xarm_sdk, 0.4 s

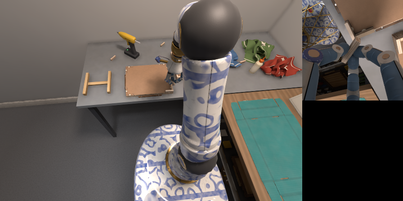R 450 -14 113, -5 3 -100, 56 -82 -5, 6, tips 0 -14 146, 5 6 145, -8 6 145. Base. Head -6 60. Camera 6 144 703, 49 -5 -87, -10 -100 0
arm.set_servo_cartesian([450.0, -14.1, 113.1, -177.1, 1.3, 34.4])
arm.set_gripper_position(34)
arm.move_thumb(0.0, -14.3, 146.5)
arm.move_index(5.4, 6.0, 145.0)
arm.move_middle(-8.0, 6.2, 145.0)
base.move(0.0, 0.0, 0.0)
head.move(-5.7, 60.3)

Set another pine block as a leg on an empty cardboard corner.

arm.set_servo_cartesian([449.7, 118.0, 104.7, -175.3, 0.8, 65.3])
arm.set_gripper_position(0)
arm.move_thumb(0.0, -8.4, 144.0)
arm.move_index(3.0, 0.5, 142.7)
arm.move_middle(-5.2, 3.1, 143.3)
